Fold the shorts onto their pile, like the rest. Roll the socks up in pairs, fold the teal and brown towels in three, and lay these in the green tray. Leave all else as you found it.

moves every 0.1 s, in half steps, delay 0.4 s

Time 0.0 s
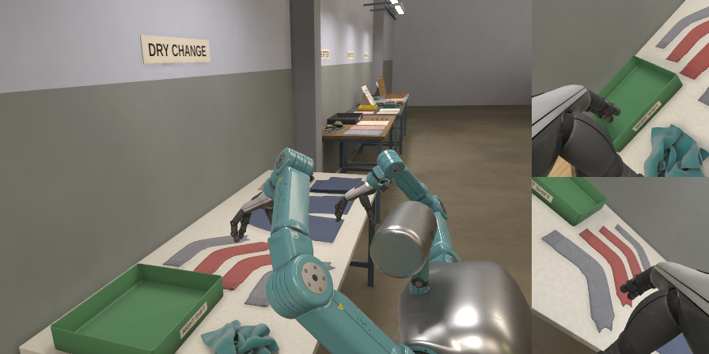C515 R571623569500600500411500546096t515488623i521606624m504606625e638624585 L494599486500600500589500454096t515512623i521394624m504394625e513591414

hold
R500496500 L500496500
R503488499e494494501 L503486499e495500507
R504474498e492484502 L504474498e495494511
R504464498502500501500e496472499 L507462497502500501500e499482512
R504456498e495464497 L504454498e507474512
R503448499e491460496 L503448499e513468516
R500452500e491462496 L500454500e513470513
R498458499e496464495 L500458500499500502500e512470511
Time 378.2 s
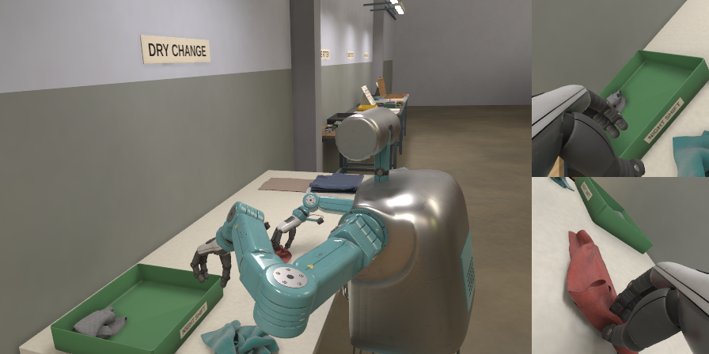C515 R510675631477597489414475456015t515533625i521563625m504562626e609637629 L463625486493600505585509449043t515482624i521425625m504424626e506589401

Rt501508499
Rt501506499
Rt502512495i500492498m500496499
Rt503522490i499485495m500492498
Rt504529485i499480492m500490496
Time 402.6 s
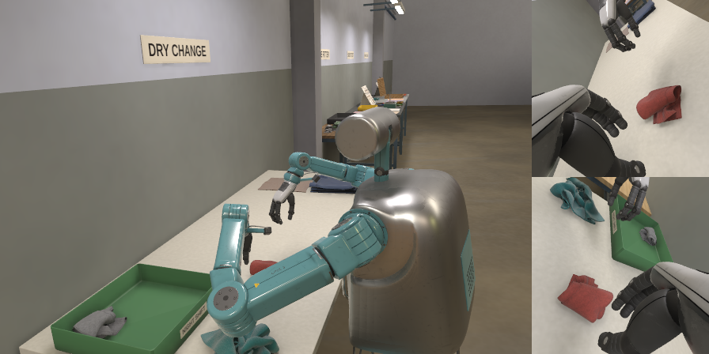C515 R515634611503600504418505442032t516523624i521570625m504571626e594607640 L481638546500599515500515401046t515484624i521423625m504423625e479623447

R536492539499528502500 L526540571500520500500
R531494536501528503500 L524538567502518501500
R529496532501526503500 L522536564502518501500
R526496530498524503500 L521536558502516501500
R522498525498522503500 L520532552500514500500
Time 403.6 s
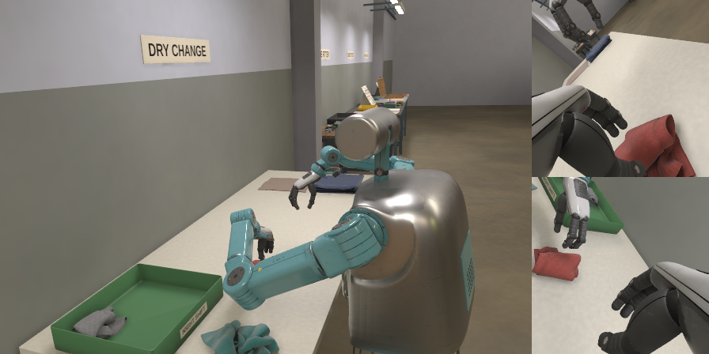C515 R533630631495600499401495489032t516523624i521570625m504571626e628600640 L495657583506599514464515408046t515484624i521423625m504423625e484630485

hold
hold
L500512500500502500500
L500522500
L500530500501504498500
L500534500503504499500e506510495
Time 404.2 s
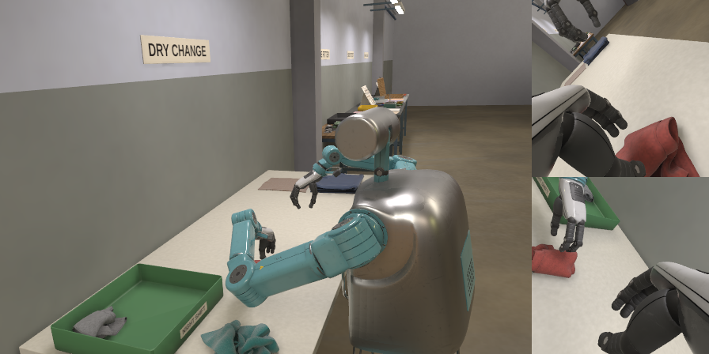C515 R534630633495600499400495492032t516523624i521570625m504571626e630599640 L496658585506599514462515409046t515484624i521423625m504423625e485631488

L502538501503504499500e506510495
L500540500
L500540500500502500500
L500536500500504500500
L500532500
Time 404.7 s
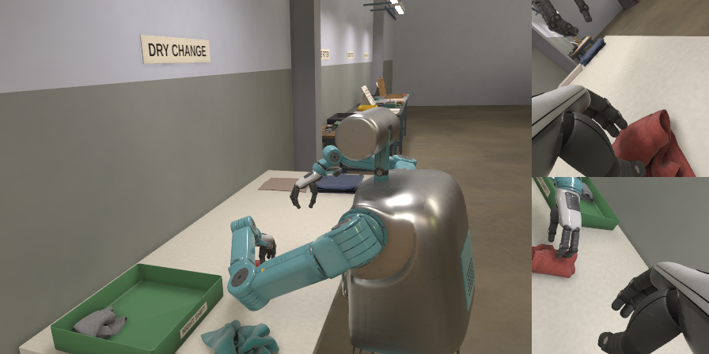C515 R534630633495600499400495492032t516523624i521570625m504571626e630599640 L496665585507599515460516410046t515484624i521423625m504423625e486633487

L500528500501502498500
L500520500
L498514499
hold
Li500500501m500499501
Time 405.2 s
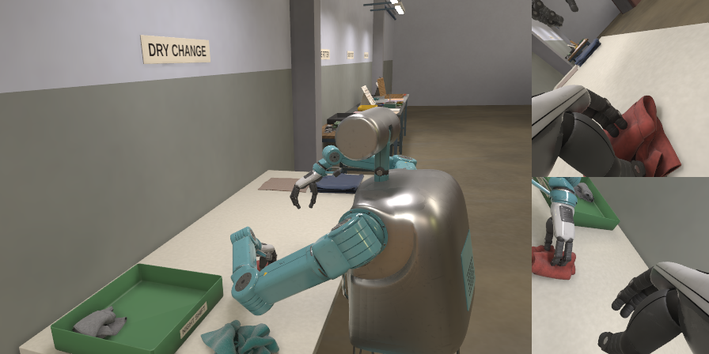C515 R534630633495600499400495492032t516523624i521570625m504571626e630599640 L496674585507598516457517411046t515484624i521423625m504423625e489636487

hold
Lm500498501
Lt499499500
hold
L498516499496500502500t500495501i500506500m500504501
L498522499495500504500t500495500
L500524500t500495500i500506500m500504501
L498524499t500495500i500507500m500504501
L498524499i500507500m500504501
L498524499t500495500i500508500m500499501
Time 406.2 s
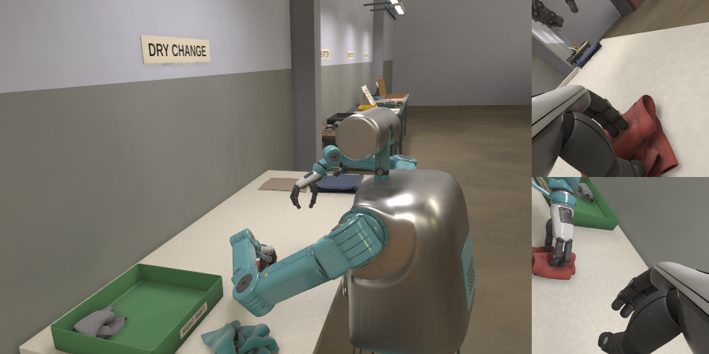C515 R534630632495600499400495492032t516523624i521570625m504571626e630599640 L496674585508598517457519412044t515483624i521424626m504424625e489637487

L497524498492498502500t500495500i499502499
L497526498t500494500
L498526499t500494500
Lt501494500i500501500
L498524499t501494499
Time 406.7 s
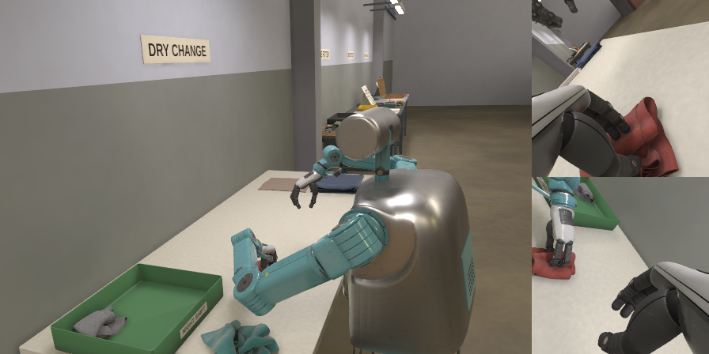C515 R534630632495600499400495492032t516523624i521570625m504571626e630599639 L497674587507598518457519412031t515476625i522431626m504429624e490637488

L499524502t501493499
hold
L500526500494500501500
L500526500t500495500i500499500
L499526502
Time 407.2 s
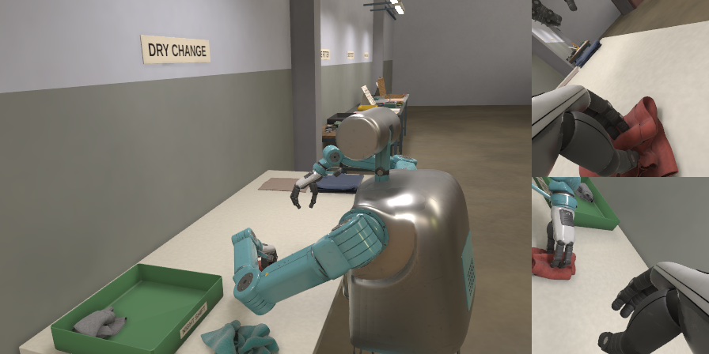C515 R534630632495600499400495492032t516523624i521570625m504571626e630599639 L497675587507598517457518411026t515470625i521430625m505429624e490637489

L501526503t500495499
Lt500493499
L500526500
hold
Lt501494498i499503500m500499501
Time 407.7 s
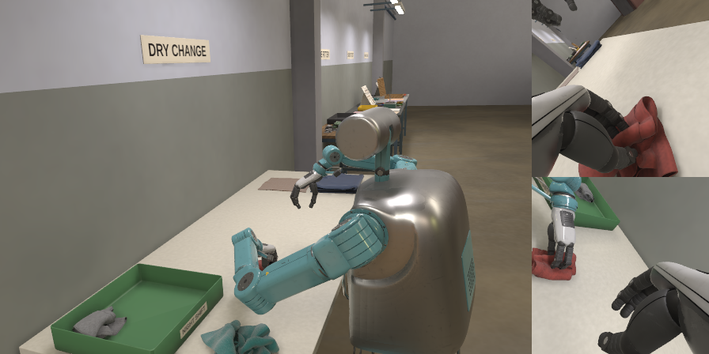C515 R534630632495600499400495492032t516523624i521570625m504571626e630599639 L497675588507598517457519412022t515466625i522430625m505429624e490637489

Lt502483493i499510498m500503500
Lt500499500i500503501m500502502
Lt500503500i500498500
Lt501494498i500504499m500499501
Lt501498500i500502500m500497502
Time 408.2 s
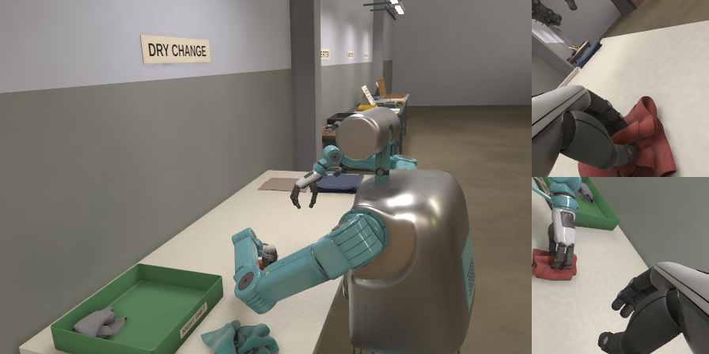C515 R534630632495600499400495492032t516523624i521570625m504571626e630599640 L498675588507598517457519412018t515463625i521430625m505430623e490637490

Lt500497500
Lt501494498i499503500m500500502
Lt502482493i499511497m500505500
Lt504473487i499518495m500508499
Li499517495
hold
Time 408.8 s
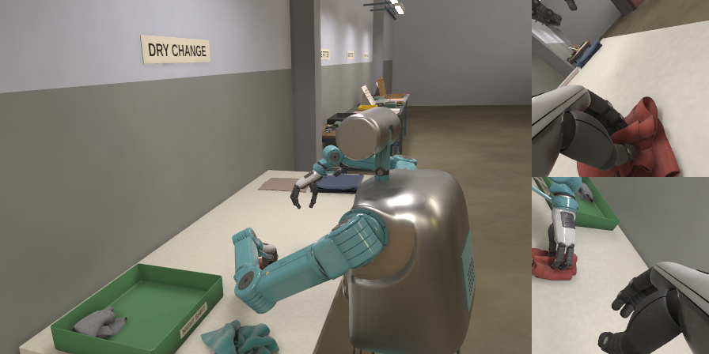C515 R534630632495600499400495492032t516523624i521570625m504571626e630599640 L498675589507598517457519412017t515463625i522431625m505430624e490637490

Lt503479490m500507499
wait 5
L498508496496496499500
L498490499497494498500
L500470500499492497500
L500452500504488498500m500507498
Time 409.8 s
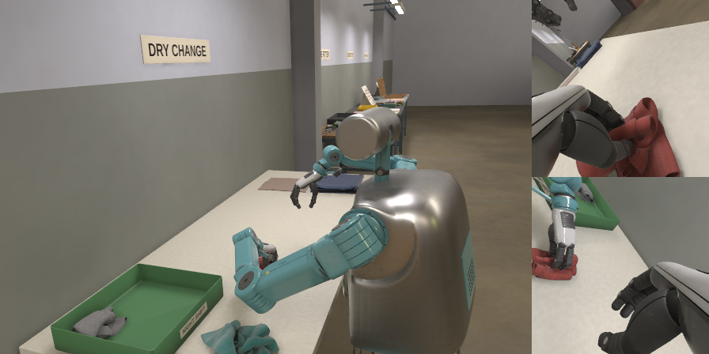C515 R534630632495600499400495492032t516523624i521570625m504571626e630599639 L498675589507598518457519412008t515456622i521433625m504432623e490637490

L497440498507482497500m500507498
L493434493508476498500i500516495
L487428487508472498500t504479490
L482428480508470498500i499516495m500507498
L477432477510468500500
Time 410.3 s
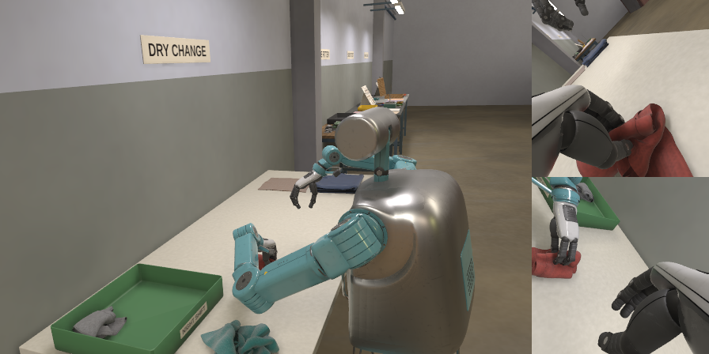C515 R534630633495600499400495492032t516523624i521570625m504571626e630599640 L498668589508598519463521409007t515456622i521434625m504433624e489636488

L475436473510468500500
L470444470508468498500
L467450470506470499500
L462456467504470501500t505478490
L457458463503470502500
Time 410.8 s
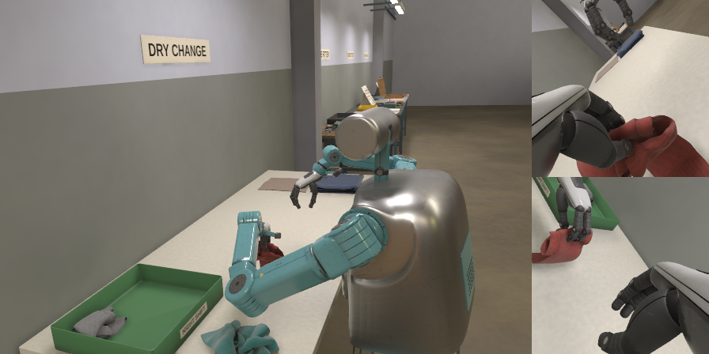C515 R534630633495600499400495492032t516523624i521570625m504571626e630599639 L494650585503596529487529405007t514456622i521434625m504433625e485634481

L456464462503472502500m500508497
L453466463503472502500t505478489i499516494
L453474463503474502500
L454478464503478502500t506478489
L456484465503480502500
